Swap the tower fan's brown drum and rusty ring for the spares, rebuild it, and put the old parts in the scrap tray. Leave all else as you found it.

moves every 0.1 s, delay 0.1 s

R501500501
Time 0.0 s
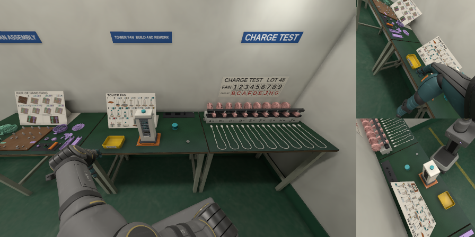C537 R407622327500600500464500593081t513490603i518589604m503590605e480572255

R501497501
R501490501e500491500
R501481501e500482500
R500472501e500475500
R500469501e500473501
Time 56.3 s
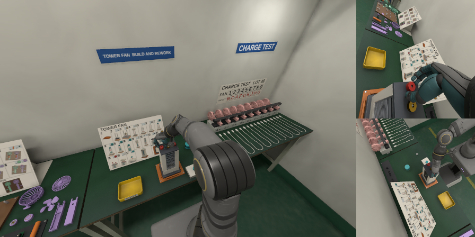C537 R475630361501600498417502555028t512519604i520560605m505560606e521551282

R499498502502542500500
R498497503502540500500
R498498502501540501500
R499499502501541501500
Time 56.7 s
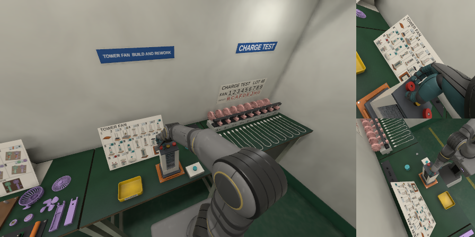C537 R475630361501600499453501588028t512519604i520560605m505560606e526551278

R500499502501541500500
R501499502501548500500
R501499503501557500500
R501499503501565500500
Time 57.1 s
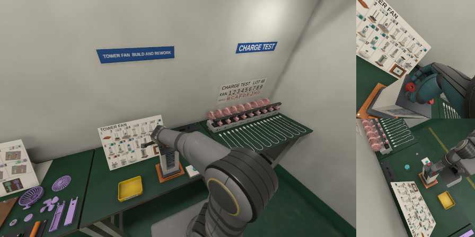C537 R475630361500600499507501600028t512519604i520560605m505560606e521551279

R501499502501569500500
R501499501501570499500
R501500500500570499500
R501501500499570499500
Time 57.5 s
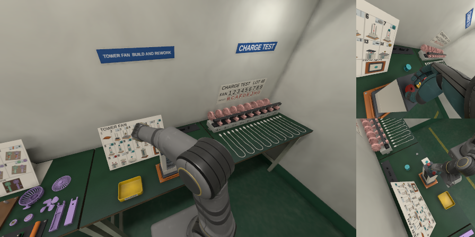C537 R475629362499600501578500562028t512519604i520560605m505560606e506555289

R501502499499570500500
R501503499499570500500
R501503499499569500500
R500502500499552500500
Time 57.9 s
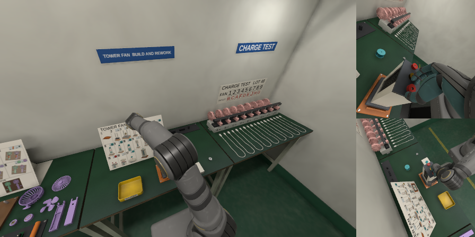C537 R475630361499600501600501493028t512519604i520560605m505560606e496562298

R500501500499530500500
hold
hold
R501499500500500500500
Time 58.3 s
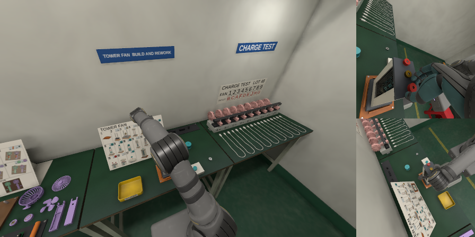C537 R475630361500600500591500458028t512519604i520560605m505560606e492569305

Rt500501500m500498499
Rt500505500i500497500m500494499
Ri500497501
Rm500495500
Rt500503500i500496500m500496500
Rt500499500i500494500m500496500
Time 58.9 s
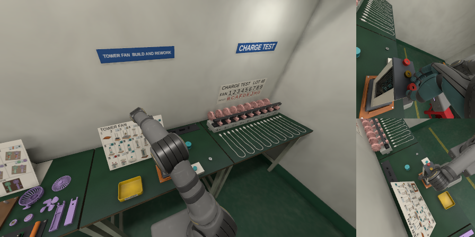C537 R475630361500600500591500458020t512523604i520557606m505554605e492568305

Ri500494500m500501500
Ri500495500m500501500
Ri500494500
Ri500494500
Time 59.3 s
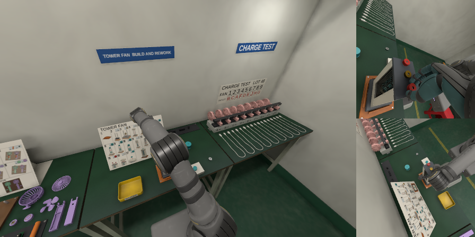C537 R475630361500600500591500458018t512522604i520551606m505554605e492568305

Rt501503499i500498499m500498499
Rt501507499i499497498m500497499
Ri499498498
R500500501500496500500i499497498m500497499
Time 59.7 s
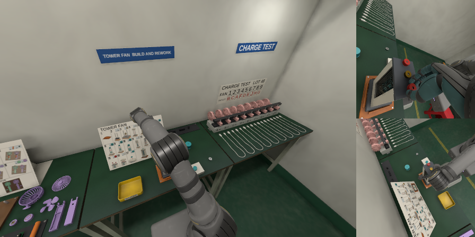C537 R475630361500600500591500458014t513524604i520550605m506553605e492568305

R500500501500490500500t500506499i499495499m500496499
R500500501500474500500t500507498i499495498
R500500501500457500500
R500500501500444500500t500508498i499495498m499496498
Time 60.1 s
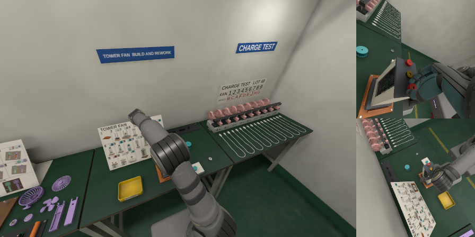C537 R475630361500600500597500476014t513525604i520549605m506553605e492567303

R500499500500439500500t500510497m499495498
R501499500500437500500t500511497i499494499
R501499500500437500500
R501499500500437500500i499495498
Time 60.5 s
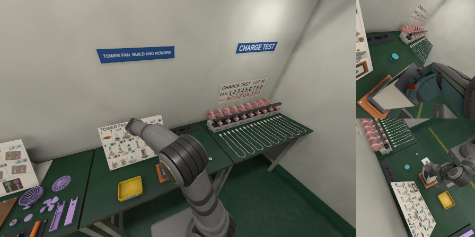C537 R475630362500600500584500555013t513524604i520548605m505551604e504556290

R501500501500437500500t499512496
R502500501500437500500
R502500501500437500500
R502500501501441500500
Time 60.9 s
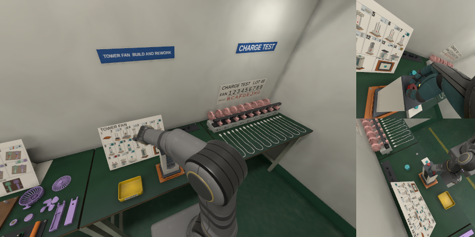C537 R474630361500600499523501597012t513525604i520548605m505551604e518552281

R503500501500447501500
R503500501500451501500
R503499502500455501500e518500502
R503499503501457501500
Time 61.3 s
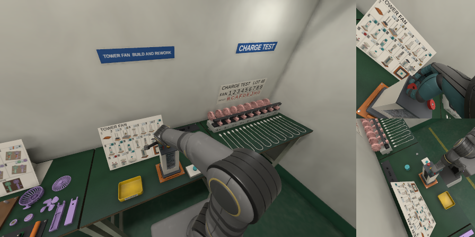C537 R474630361501600499468501595012t514525604i520548605m505552605e524551278

R502500503500459501500t497511497i499496499m500495498e514501515
R502500504500462501500
R501500503500466501500e498502515
R501499503501469501500e500502515
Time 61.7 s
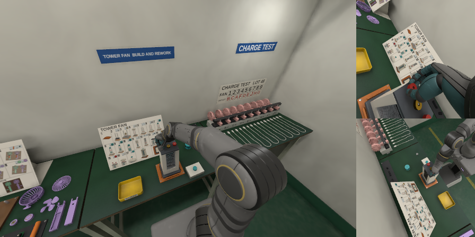C537 R474630361501600500424501565012t514525604i520549605m505552604e528552283

R501498503501470501500
R502498503500463501500
R502499502499452500500
R502501502499443500500
